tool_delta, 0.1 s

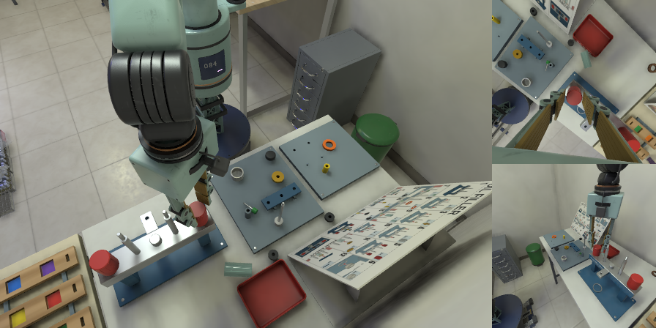R -108 573 268, 0 100 0, -45 0 -89, 47. Base. Camera 764, 0 83 56, 100 0 0

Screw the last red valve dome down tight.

R500500500500500460500
